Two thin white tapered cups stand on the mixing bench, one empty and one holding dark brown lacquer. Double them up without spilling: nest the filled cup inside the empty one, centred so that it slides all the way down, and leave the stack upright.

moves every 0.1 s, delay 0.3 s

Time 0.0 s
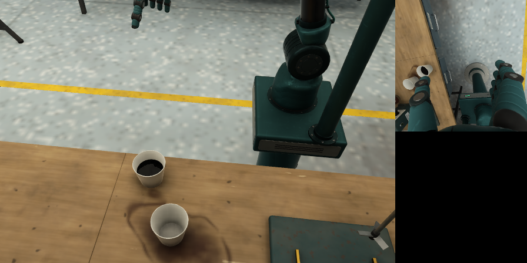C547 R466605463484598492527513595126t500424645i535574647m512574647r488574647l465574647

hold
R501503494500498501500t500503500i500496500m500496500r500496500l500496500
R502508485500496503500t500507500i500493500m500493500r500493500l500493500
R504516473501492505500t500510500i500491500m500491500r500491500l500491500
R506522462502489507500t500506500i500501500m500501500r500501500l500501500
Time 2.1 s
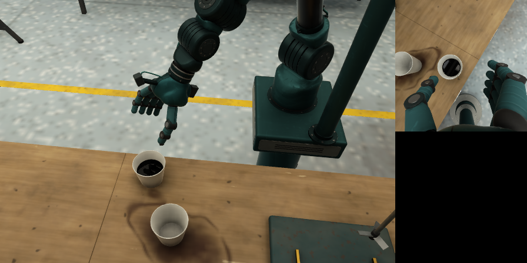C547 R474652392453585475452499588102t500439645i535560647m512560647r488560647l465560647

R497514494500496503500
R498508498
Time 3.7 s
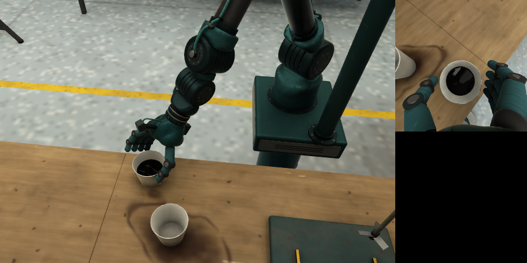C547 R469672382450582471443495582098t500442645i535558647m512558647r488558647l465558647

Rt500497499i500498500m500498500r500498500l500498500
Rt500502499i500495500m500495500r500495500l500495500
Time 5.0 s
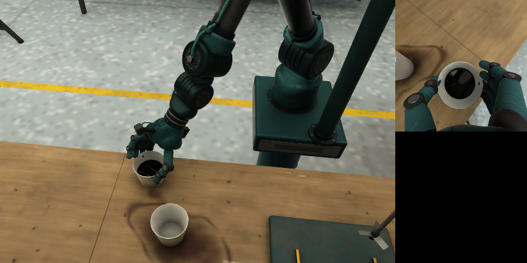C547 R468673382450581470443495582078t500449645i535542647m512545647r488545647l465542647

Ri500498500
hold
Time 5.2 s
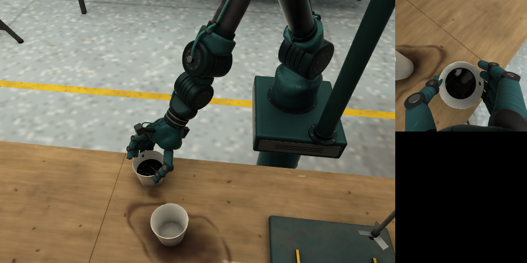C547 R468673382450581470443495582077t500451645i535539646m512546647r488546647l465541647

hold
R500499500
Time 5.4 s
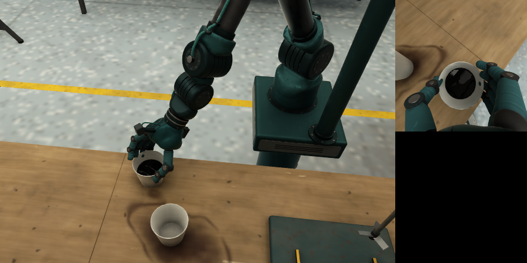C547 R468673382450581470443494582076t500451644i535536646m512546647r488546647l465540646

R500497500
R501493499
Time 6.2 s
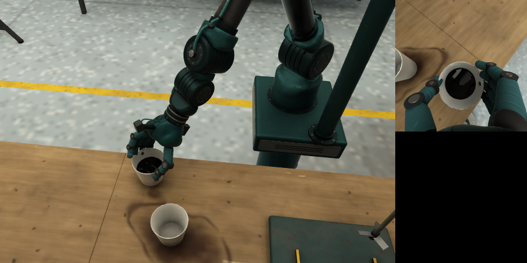C547 R469667380450581470442495581076t500451644i535535646m512546647r488546647l465540646

R515472463500495500500
R516478458500495500500
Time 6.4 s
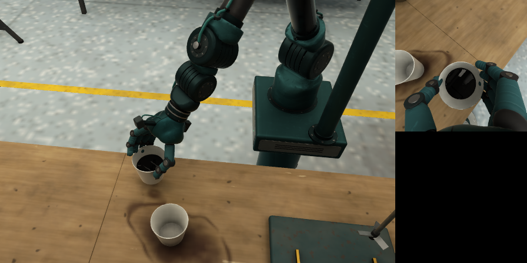C547 R470661376451581469441495581076t500451644i535535646m512546647r488546647l465540646

R517484456500495500500
R517491457500495500500
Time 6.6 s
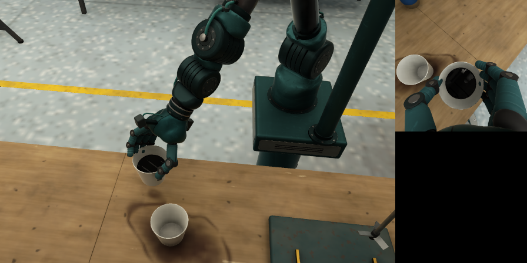C547 R473654370452581468439495579076t500451644i535535646m512546647r488546647l465540646

R515496461500495500500
R513501466500496500500
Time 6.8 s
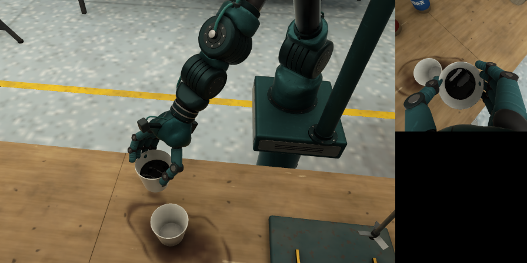C547 R477650360453581466436494576076t500451644i535535646m512545647r488546647l465540646

R511504472499497500500
R508505480499498500500
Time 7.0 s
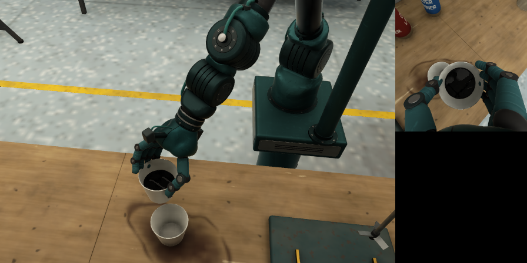C547 R480649352454582465433494574076t500451644i535535646m512545647r488546647l465540646

R505505487500498500500
R503503492
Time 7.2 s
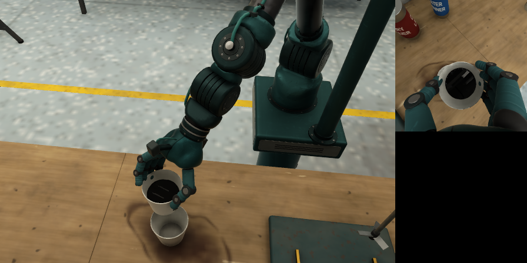C547 R483649345455582464431494572076t500451644i535535646m512545647r488546647l465540646

hold
hold
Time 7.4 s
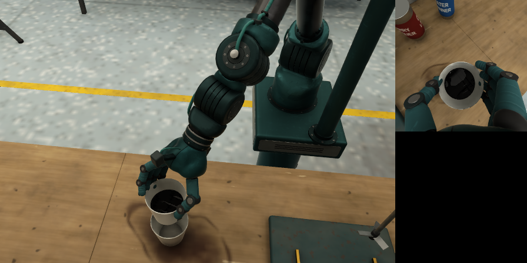C547 R484650341455581463430495571076t500451644i535535646m512545647r488546647l465540646

hold
hold
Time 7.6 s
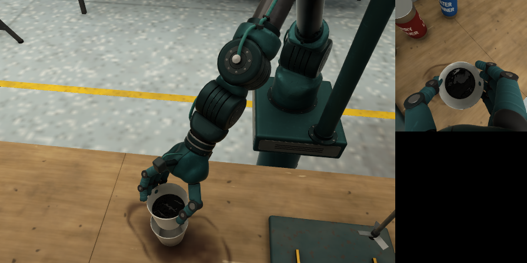C547 R485651340456582463430494571076t500451644i535535646m512545647r488546647l465540646

R500502500
R500505500
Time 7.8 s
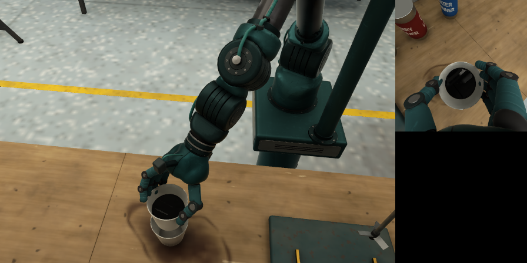C547 R485651340456581463430494571076t500451644i535535646m512545647r488546647l465540646

R500510500
R500514500
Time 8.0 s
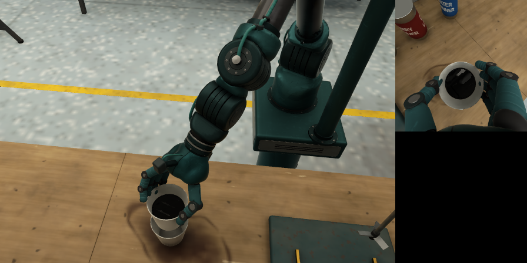C547 R485651340456581462430494571076t500451644i535535646m512545647r488546647l465540646

R500517500
R500518501
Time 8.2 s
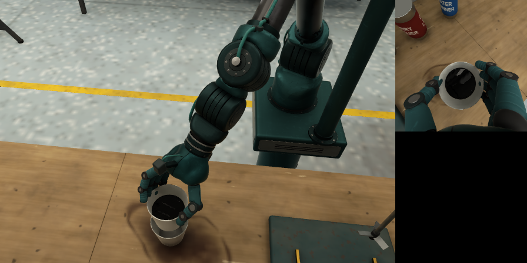C547 R485653340456581463430494571076t500451644i535535646m512545647r488546647l465540646

R500518501
R500516500
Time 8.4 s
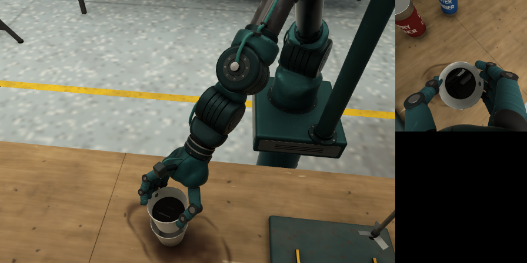C547 R485656340456581462430494571076t500451644i535535646m512545647r488546647l465540646

R500511500
R500508500
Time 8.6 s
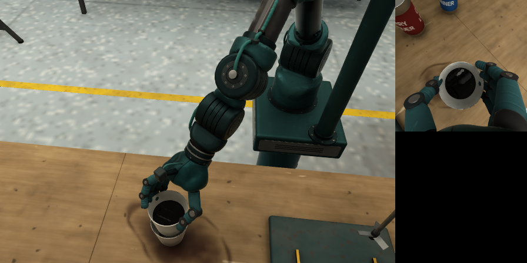C547 R485660340456582463430494571076t500451644i535535646m512545647r488546647l465540646

R500505500
R500504500
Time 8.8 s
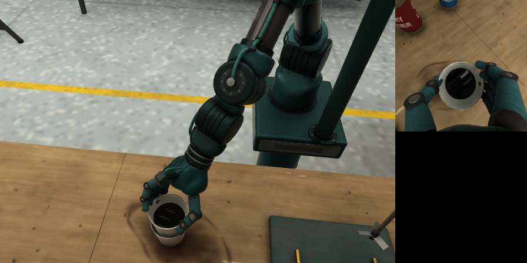C547 R485663340456581463430494571076t500451644i535535646m512545647r488546647l465540646

hold
hold
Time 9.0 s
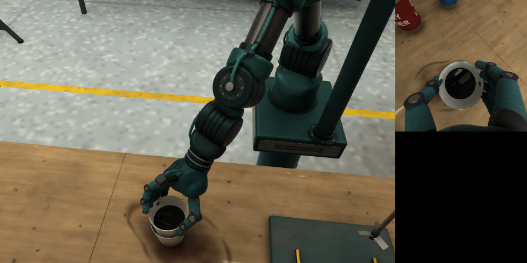C547 R485664340456581462430494571076t500451644i535535646m512545647r488546647l465540646

hold
Rt500507500m500494500r500494500l500497500
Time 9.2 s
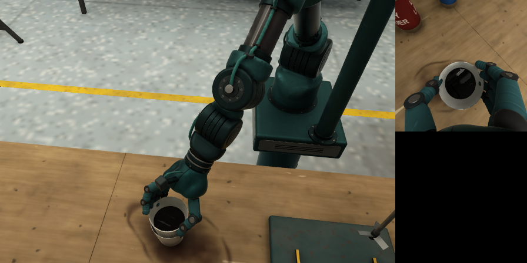C547 R485665340456581462430494571076t500451644i535535646m512545647r488546647l465540646

Rt500501500m500500501r500500501l500499500
Rt500499500i500501500m500501500r500501500l500501500
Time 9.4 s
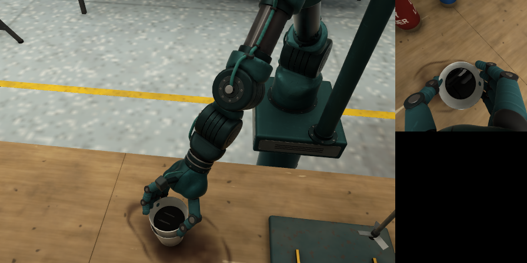C547 R485665340456581463430494571076t500451644i535535646m512545647r488546647l465540646

hold
Rt500499500i500502500m500500499r500500499l500501500
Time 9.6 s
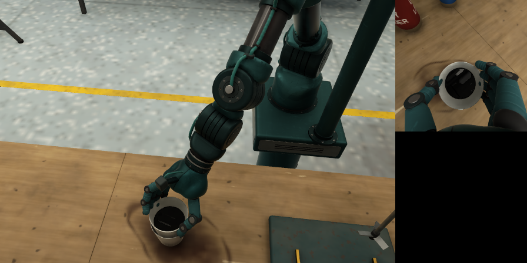C547 R485665340456581463430494571076t500451644i535535646m512546647r488546647l465541646

Rt500499500i500502500m500501500r500501500l500501500
Rt500495500i500506500m500505500r500505500l500506500
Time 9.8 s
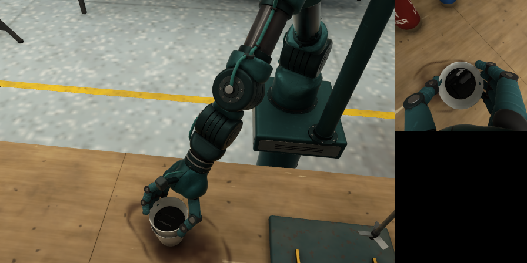C547 R485665340456582463430494571079t500449644i535535646m512547647r488547647l465542646

Rt500491500i500513500m500508500r500509500l500513500
Rt500488500i500518501m500509500r500510500l500515500
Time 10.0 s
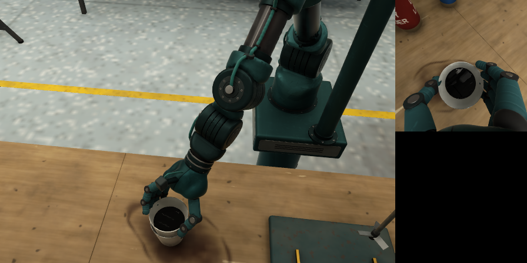C547 R485665340456582463430494571080t500449644i535536646m512547647r488548647l465542646

Rt500493500i500515501m500506500r500505500l500509500
Rt500498500m500502500r500501500
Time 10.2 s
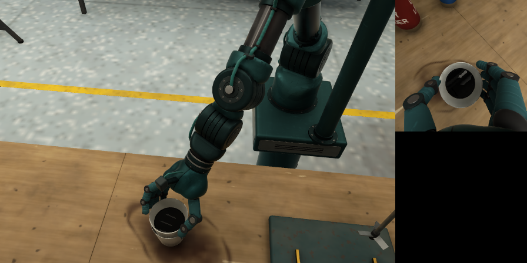C547 R485665340456581463430494571083t500448644i535538646m512549647r488549647l465544646

Rt500501500r500499500
hold
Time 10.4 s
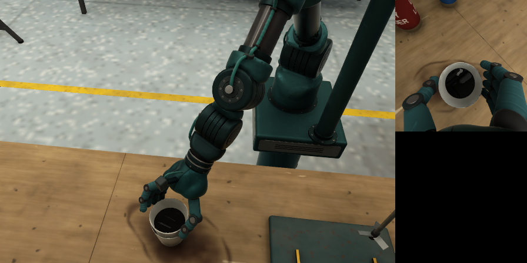C547 R485665340456581463430494571097t500441644i535551647m512556647r488557647l465556646

hold
R501495501t500497500i500503500m500503500r500502500l500503500
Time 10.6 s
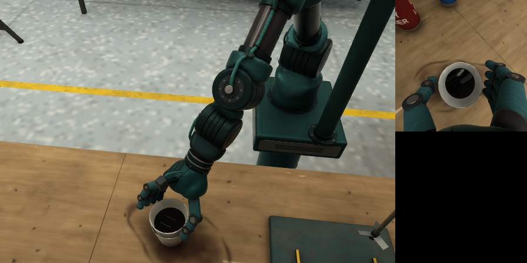C547 R485665340456581462430494571099t500440644i535555647m512557647r488557647l465557646

R502486502t500494500i500507500m500506500r500506500l500506500
R504473503t500491500i500509500m500509500r500509500l500509500
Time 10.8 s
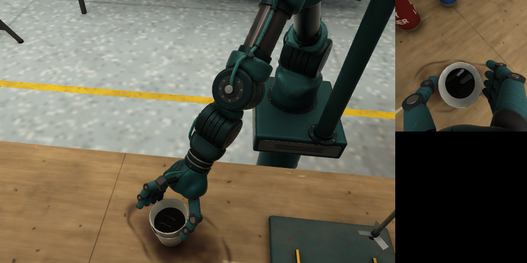C547 R485665340456581462430494571097t500441644i535556647m512557647r488557647l465557646

R507461505t500490500i500509500m500509500r500509500l500509500
R509454508t500493500
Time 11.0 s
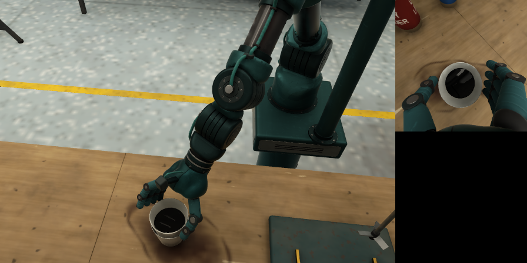C547 R485664340456581462430494571099t500440644i535558647m512558647r488558647l465558647

R511453510
R511458509
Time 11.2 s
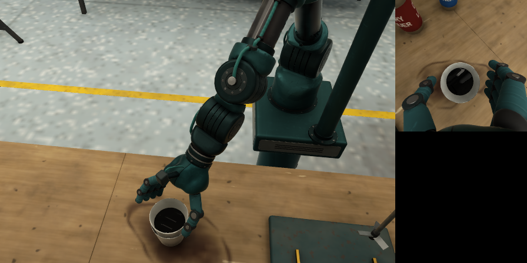C547 R485660340456581462430494571107t500437644i535562647m512562647r488562647l465562647

R509468507
R506481505
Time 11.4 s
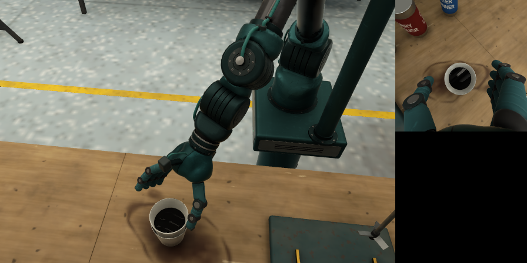C547 R487650342456581462430494571118t500431644i535568647m512568647r488568647l465568647

R503491502
hold
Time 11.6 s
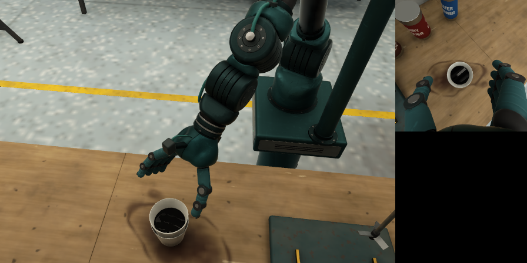C547 R490639345456581462430494571120t500430644i535568647m512568647r488568647l465569646

hold
hold
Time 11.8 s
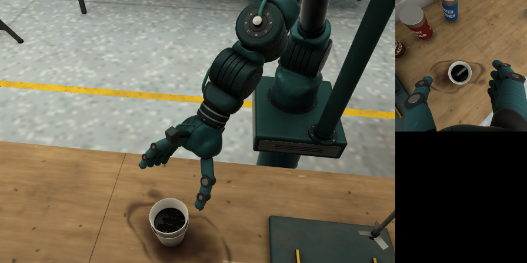C547 R491636346456581462430494571120t500430644i535568647m512568647r488568647l465569646

hold
hold
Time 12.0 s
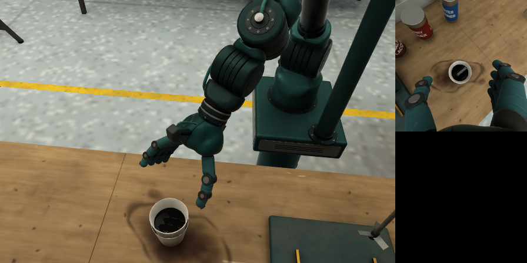C547 R491636345456581463430494571120t500429644i535568647m512568647r488568647l465569646

hold
hold
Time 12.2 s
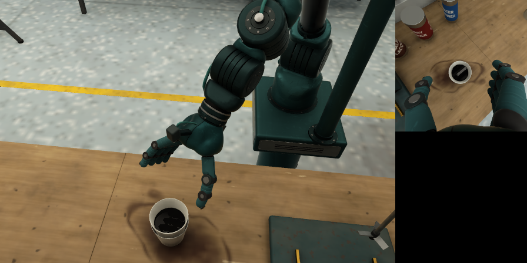C547 R491636345456581463430494571120t500429644i535568647m512568647r488568647l465569646

hold
hold
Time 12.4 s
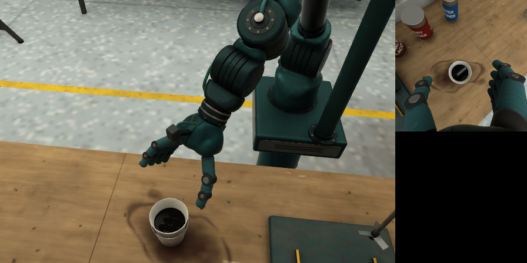C547 R491636345456581462430494571120t500429644i535568647m512568647r488568647l465569646

hold
hold
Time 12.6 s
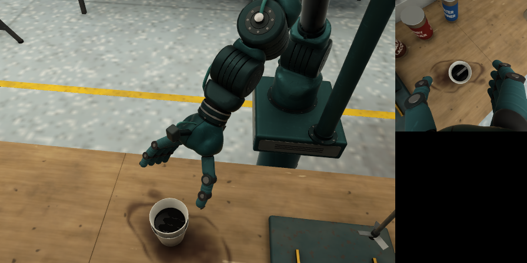C547 R491636345456581462430494571120t500429644i535568647m512568647r488568647l465569646

hold
hold
